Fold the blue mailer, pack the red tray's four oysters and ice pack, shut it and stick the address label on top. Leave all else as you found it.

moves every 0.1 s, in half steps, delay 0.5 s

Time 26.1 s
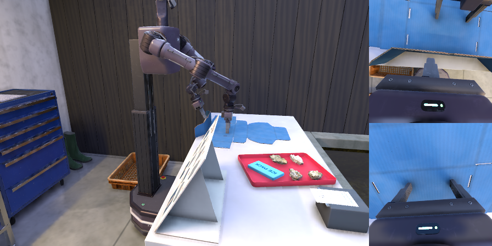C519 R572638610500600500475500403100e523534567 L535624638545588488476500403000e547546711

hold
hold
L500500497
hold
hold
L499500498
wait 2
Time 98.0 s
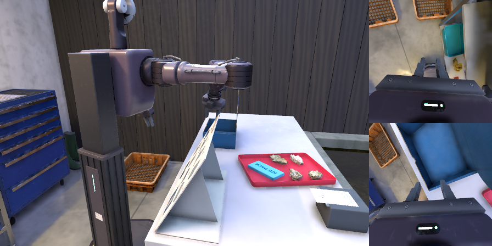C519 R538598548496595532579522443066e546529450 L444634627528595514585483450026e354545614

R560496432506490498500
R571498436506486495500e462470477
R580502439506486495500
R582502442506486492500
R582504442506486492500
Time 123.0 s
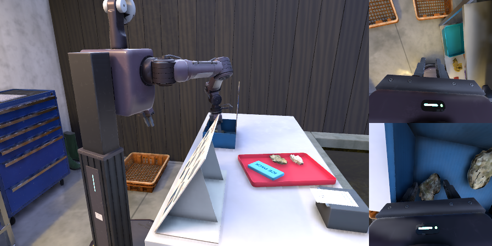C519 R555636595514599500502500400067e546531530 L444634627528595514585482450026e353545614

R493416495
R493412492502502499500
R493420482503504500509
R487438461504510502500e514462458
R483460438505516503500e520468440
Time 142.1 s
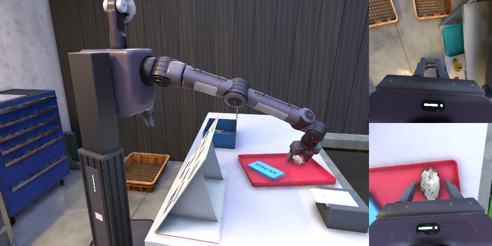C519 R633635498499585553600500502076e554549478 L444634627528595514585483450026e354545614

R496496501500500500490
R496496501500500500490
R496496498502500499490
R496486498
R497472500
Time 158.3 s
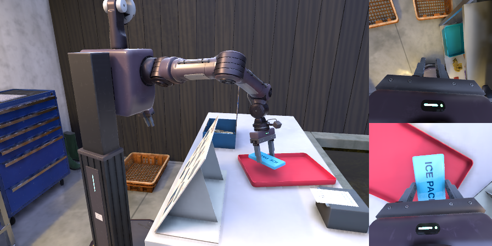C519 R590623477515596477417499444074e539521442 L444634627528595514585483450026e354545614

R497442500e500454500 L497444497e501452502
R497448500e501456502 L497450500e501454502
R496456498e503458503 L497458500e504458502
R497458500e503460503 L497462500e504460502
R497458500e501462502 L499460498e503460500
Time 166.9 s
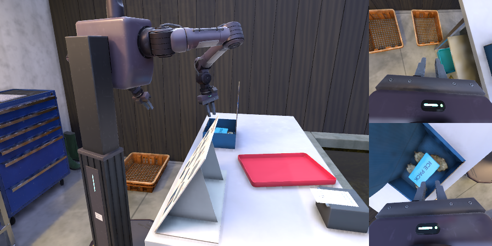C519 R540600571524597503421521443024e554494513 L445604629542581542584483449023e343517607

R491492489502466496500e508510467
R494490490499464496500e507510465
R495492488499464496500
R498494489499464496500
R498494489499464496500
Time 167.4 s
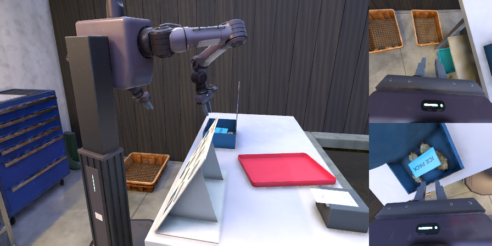C519 R535597569526595516444528422024e555493506 L445604629542581542584483449023e343517607

R498494489499466496500e504514462
R498494489498466494500e502514466
R498494486496464495500
R498492489497464497500
R498494489497464497500 L500498500
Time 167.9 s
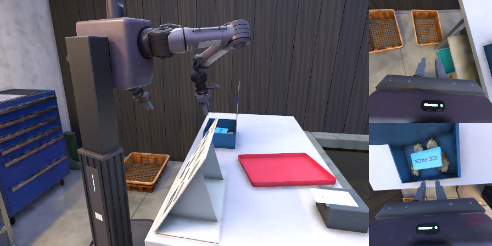C519 R534595567523594524475530408024e557494496 L445604629542581542584483449023e343518607

R498494489499464496500
R497494487499464496500
R497494487498464494500e498512470
R497494487496466495500
R497494487497466497500
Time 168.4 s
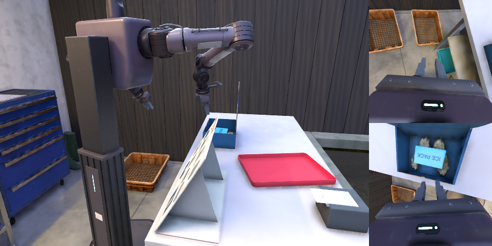C519 R534594564518594529508528404024e557496485 L445604629542581542584483449023e343518608

R498494489499464496500
R497494487498464494500
R497494487496464495500
R497492487497464497500
R497492487499464496500
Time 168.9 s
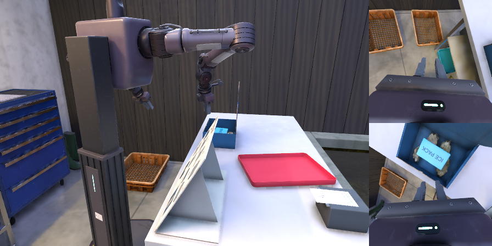C519 R533592561512594531541524412024e556498476 L445604629542581542584483449023e343518608

R497494487499466496500
R498494489497468497500
R499496490497474497500
R499498493500482497500
R498498494
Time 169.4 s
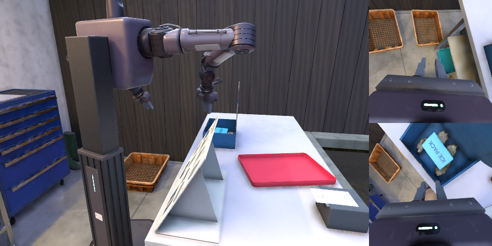C519 R533591558504595532569520431024e554499469 L445604629542581542584483449023e343518608

R497498497500498500500
hold
hold
hold
hold
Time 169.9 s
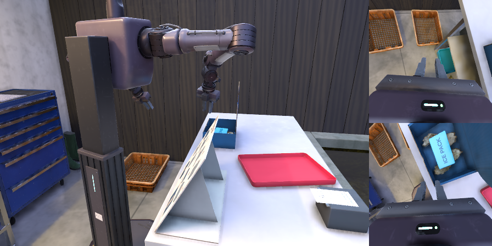C519 R533590556499595531585517449024e553500466 L445604629542581542584483449023e343518608

hold
R497500500
hold
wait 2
B501501498
B503504493
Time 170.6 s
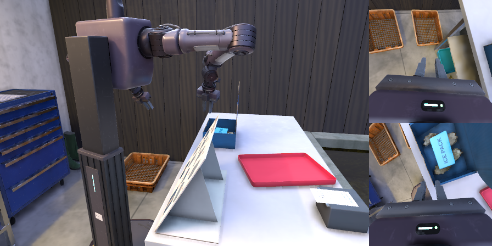C519 R533590556499595531585517450024e554500467 L445604629542581542584483449023e343518608

B505507485
R498498501 B508511477
B511515469
B514518462
B517521455
B519524448
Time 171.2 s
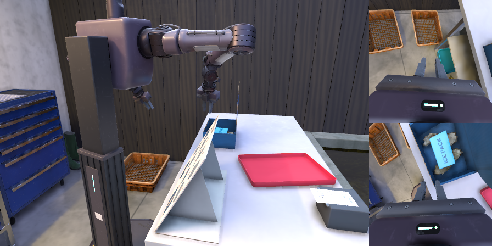C519 R533590555500595531584517448024e552500466 L447604630542581541584483448023e345518611

B521526442
B523528437
B526531432
B527533428
B528534425
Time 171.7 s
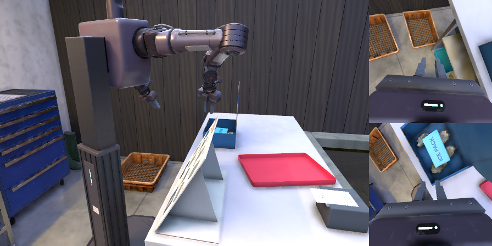C519 R535590551504595531576517437024e540500459 L460604637548581535575483437023e358518635

B529535422
B531536419
B531536418
B531536419
B531537419
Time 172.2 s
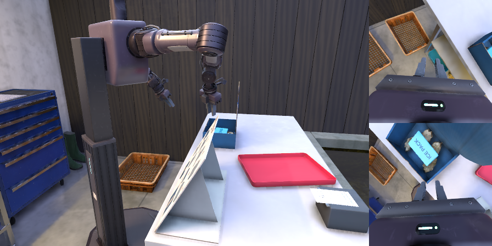C519 R537590542512595529557517420024e518500452 L487604645555581522557483419023e389518669

B530536420
B529535421
B528534424
B527533428
B526531432
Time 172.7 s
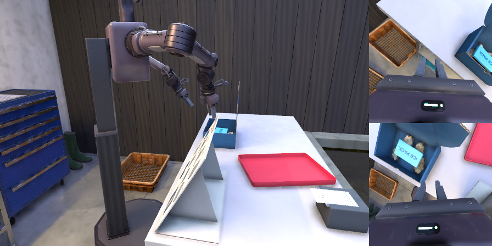C519 R537590531520595524530517406024e491500451 L521604644559581504529483406023e435518698

B524529436
B522526442
B519524448
B516521455
B514518461
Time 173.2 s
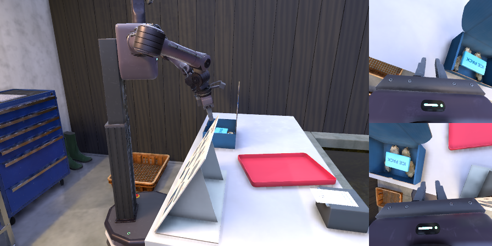C519 R534590521526595517501517402024e467500457 L550604635557581486501483401023e483518710

B511514469
B508511476
B505507484
B503504492
hold
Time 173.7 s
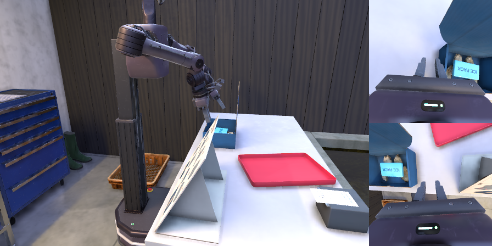C519 R530590515529595511481517403024e452500466 L569604623553581475481483403023e516518711

hold
hold
hold
hold
R510494505500494500510 L498490501504504502511
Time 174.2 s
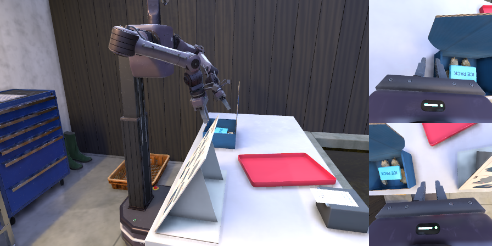C519 R528590513530595509475517405024e448500468 L575604618552581472474483405023e525518710

R521486509501486502500 L496476501510510502500
R536478514503476503500 L496460501518516503500
R550474518503468503500 L494450502525520505500
R555470518503464503500 L495444504526524506500
R554470519504464502500 L495442504526524506500
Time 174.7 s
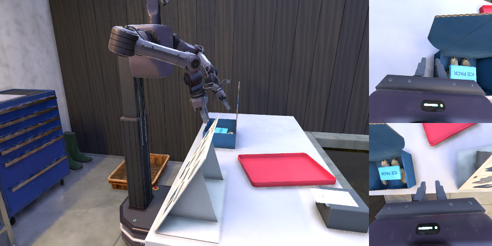C519 R529590513530595510476517405024e449500468 L575604618551581472474483405023e526517709

R552470521504464502500 L494442505529524506500
R551470519503464503500 L492442507529524506500
R548472516501464502500 L494440505528524505500e541454456
R542476514501464502500 L494440505528524505500e541432456
R535478512498466501500 L494438505529524506500
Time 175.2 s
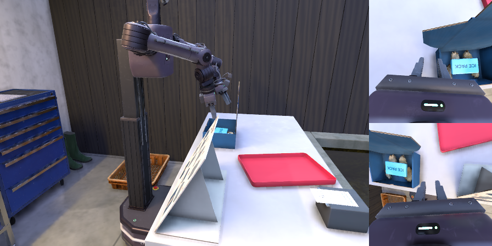C519 R541584517523595519502519402024e464495470 L574592618544588480458500409034e532513705

R530480511497466500500e552476526 L493440504528522508500e529416448
R524486506496464498500e546476526 L495442504526524506500e516390449
R517488504496464498500 L498442507526524506500e506396452
R510492502493466498500 L498450507524524506500e500422460
R506494500492466497500 L500460506519526507500e495442470
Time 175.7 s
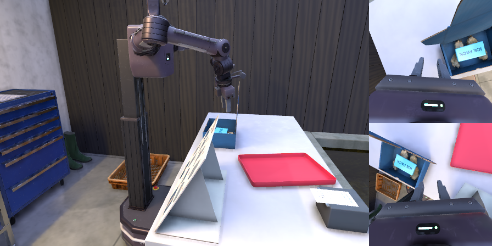C519 R555577522513595527534522409034e480490475 L573576619536593494438520424034e542500694

R504496499490466495500 L504470505515528508500e493456480
R502498499490466495500 L507480502511528509500e493466485
R499498498490464495500 L511492504506528510500e491474492
R500498497490464495500 L512502505502528511500e493490504
R500498497492466497500 L514510504499530514500
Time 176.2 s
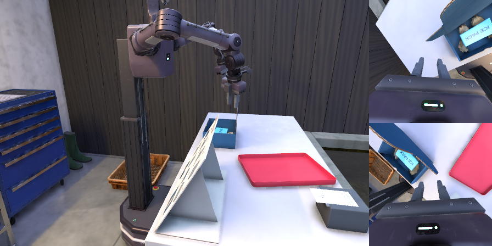C519 R560574523505597526563517424034e489484481 L572561620531595509421531447034e543476683

R500498497492466497500 L517520504496530514500
R500498497490466495500 L520528504493530514500
R502500499490466495500 L521530503492532515500
R507506508493472495500 L518532503490532516500
R515514514495480497500 L518530503490532516500
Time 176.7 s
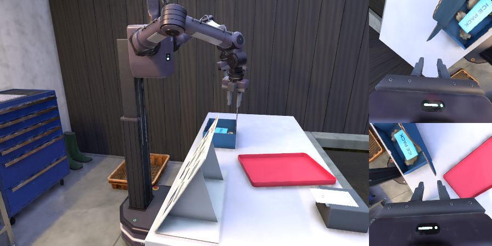C519 R561574522502598518585508449034e493481485 L575559621524597509407526473034e541471684

R519518518 L518530503492532515500
R518520521 L520532501492532515500
R510512515500500500500 L518532493493526514500
L516530481495518510500
R497498500 L510526472498510504500
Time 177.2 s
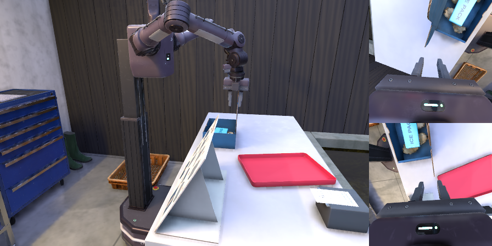C519 R563575522501599511597502475034e498479489 L581567622510599497400510501034e542477687

L506522471
L503512482
hold
hold
hold
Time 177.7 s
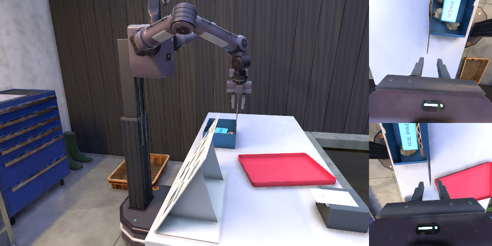C519 R567578526501599510597502478034e501480491 L587576620496599490403499524034e546481681

hold
hold
R496498498 L496498498
R496498498
hold
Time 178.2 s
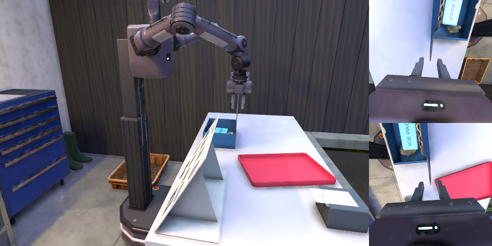C519 R567578526501599510597501478034e501480491 L588578616496599490403499524034e547482679

hold
R498504501 L497504500
R497510503 L497510500
R497522505 L496520498
R498528507 L496528495
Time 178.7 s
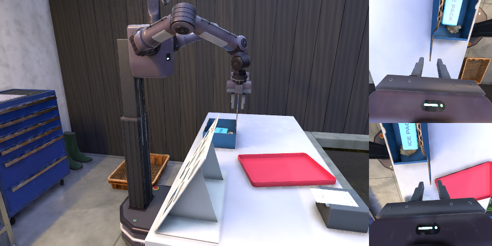C519 R567578526501599510597501478034e501480491 L588578616496599490403499524034e547482679

R500530506 L496530495500498500500
R500524506 L495524497
R497512503 L496512498
R496502501
hold
R498498501500502500497 L497498500500500500497
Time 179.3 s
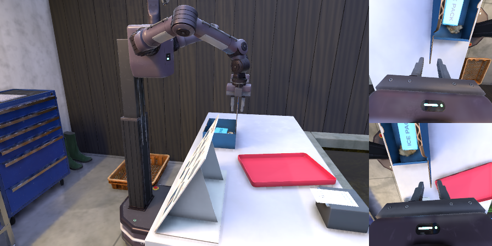C519 R567583527501599510597502478034e503483492 L587583615496599490403499524034e549485678

R498498501
hold
R497498500500500500497
R497498500
R497498500500500500497
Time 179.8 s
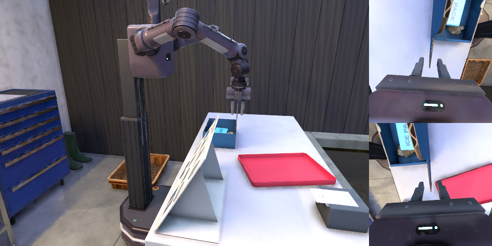C519 R567586527501599510597502477034e504484492 L587586615496599490403499523034e549486677

L497498503500500500497
R497500500500500500497 L498498501
L497498500500500500497
R498498501499500498497 L497498500
L497498500499500498497
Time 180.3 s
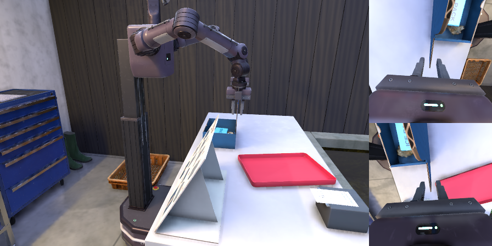C519 R567586527501599510597502477025e504484492 L587586615496599490403498523031e549486677

R496498501502498499497
L497498503500500500497
R497498500500500500497
L497500500500500500497
R498498501500500500497
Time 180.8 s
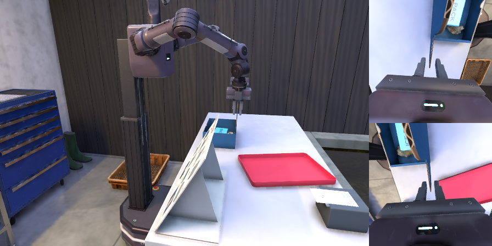C519 R567586527501600510597501477019e504484492 L587586615496599490403498523022e549486677

L497498500500500500497
R497498500500500500497
L497498500500500500497
R497500500500500500497
L498498501500500500497
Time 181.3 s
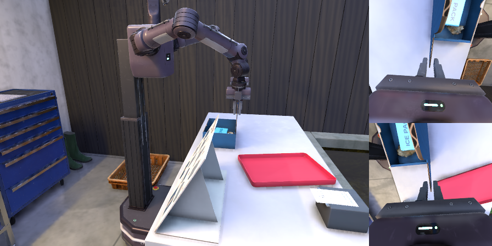C519 R567586527501599510597501477010e503484492 L587586615496599490403499523016e549486678

L498498501
L498498501500500500497
hold
R497500500500500500507
hold
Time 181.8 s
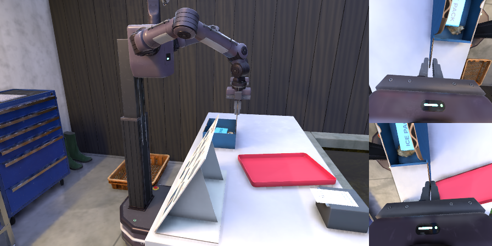C519 R567586527501599511597501477002e503484492 L587586615496599490403499523005e549486677

R497500500500502500500 L496500501
R494500502500508500500 L493500501500494500507
R491500502500514500500 L490500501500486500500e500498497
R487500506500522500500 L486500502500476500500
R482500507500530500500 L482500500500470500500
R481500509500534500500 L479500500501466502500
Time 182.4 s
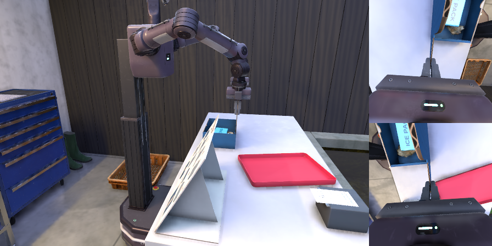C519 R567586527501599511597501477002e503484492 L587586615496599490403499523002e549486677

R482500510500536503500 L479498500503464503500
R481500511501536504500 L479498497501464504500
R482500513502536506500 L479500497502464506500
R482500513504536507500 L479500494501464507500
R483500514505534509500 L479500494501464510500
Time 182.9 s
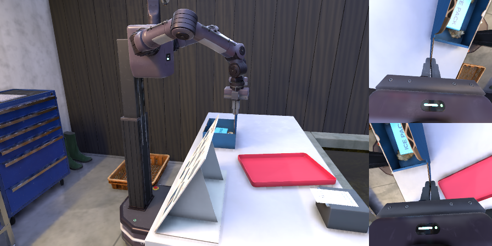C519 R564586528503599510591501459002e501486489 L584586615498599490400499504002e548486681

R483500517506534510500e508504506 L479500491499466511500
R483500517506534510500 L479500491498466513500
R483500517506534510500 L478500490496466511500
R482502519509534508507 L477502491496466511507
R480502520511534506500 L475502490495464510500
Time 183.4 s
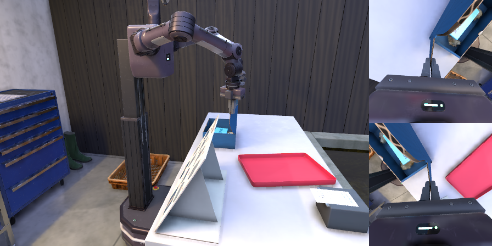C519 R560586531502599510572505430003e500488487 L579586615498599490405495470003e548489682

R481504521511532504500 L474504488491464508500
R481506521513532502507 L474504488490466506500
R483506523514534501500 L477506488488466508507
R483506523516534500500 L478506487487466506500
R484506522516532500507 L478506487485466505507e485512526
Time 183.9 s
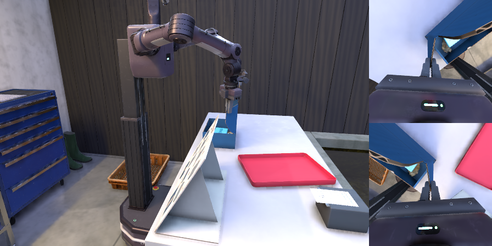C519 R557586535500599516545514412004e498490486 L574586612492599486420486442004e547492685

R487508522517532498500 L480506486484466506500e484514527
R488508523517532496500 L483506486483468504500
R489508520517532496507 L484506488481468503507
R491508521519530494500 L485506486481468503500
R491508521519528491507 L487508488480470501507
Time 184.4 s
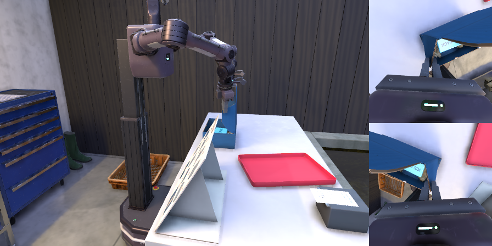C519 R553587541507596526515525404007e491495480 L568587609495596474443476421007e543496692

R489512518518524490500 L485510489480474499500
R483518514511516482500 L482516494482482489500
R476524512502510475507 L477522501484488479507
R472532511498504470500 L473528505488494471500
R471536509495500467500 L473532505490498467500
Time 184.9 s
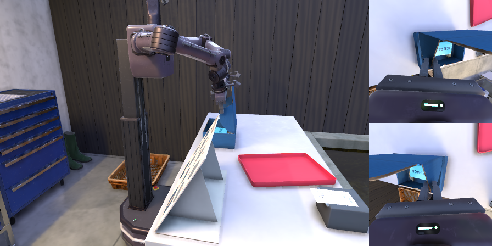C519 R551588546521591536489539408010e481501474 L564588605503591459469462413010e537501701

R474538507494500466500e457526493 L474536507491500465500
R477538507493500464500e465528496 L476536505491500465500
R478540506493500464500e477534501 L478536506491500465500
R480540504493500464500 L480538504490502464500
R483542502491498465500 L483538504490502464500
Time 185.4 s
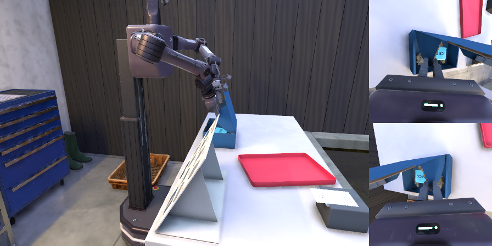C519 R545593550544582537489545412011e468508470 L557593604524582448471455416011e527508710

R484542500491498465500e500564516 L484538506490500467500e499564480
R487534501494500471500 L487530503492500472500e494560481
R490524501496500480500 L491520502494500481500e494544484
R493512501496500490500 L494508500496500490500e498522491
hold
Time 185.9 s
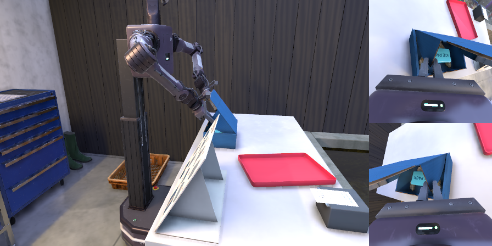C519 R539603551569566531502540409011e463518471 L552604606548566442457460419011e523519711

hold
hold
hold
R497502500500498500517
hold
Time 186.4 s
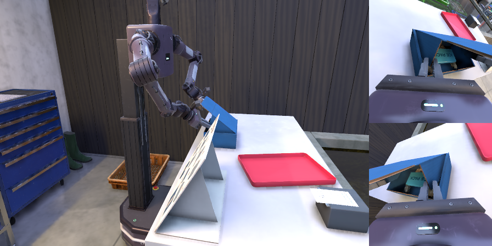C519 R537610551580553528509535407011e464527474 L550610607560553440451466420011e522529708

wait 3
R498498501 L497500500499502498507
hold
hold
R486490496e480496496
R465476490e453486488
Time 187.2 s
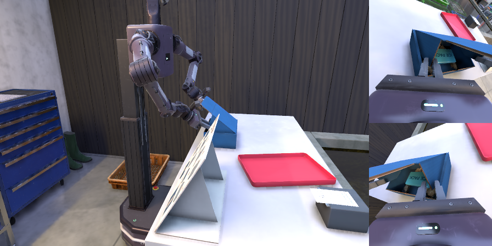C519 R537610551580553528510535407028e463527474 L550610606560553440451465420010e522528708

R451470487501500504500
R454470490499500511500
R466476495500500521500
R475484498499500530500
R479486500500500534500
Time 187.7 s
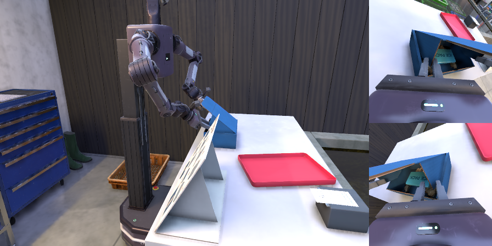C519 R535608551580553528510535407028e458526473 L550610606560553439450466421010e522529708

R480484501500500537500
R479484500500500537500
R477486498499500535500
R477486498497498537500
R477484498499498538500
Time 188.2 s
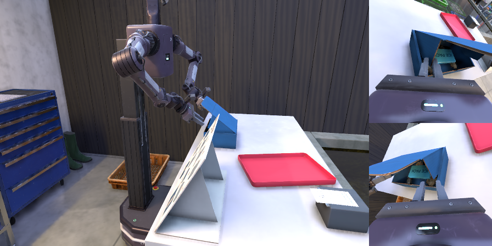C519 R525602549569567528503536407028e448514470 L550610606560553440450466421010e522529708

R477484498499500538500
R477484498499500538500
R477482498499500538500
R476480500499500538500
R477480501499500538500e564484510
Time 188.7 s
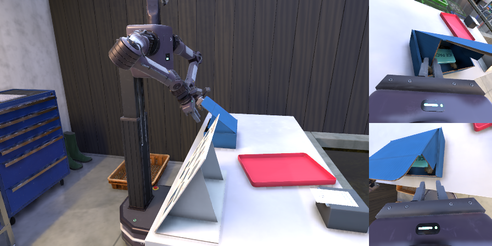C519 R520598548543586528492534406028e452509469 L550610606560553440450466421010e522529708

R477480504500498537500e563482514
R481482509499500533500e563484517
R486484520499500530500
R495488536500500524500
R505492554499500517500
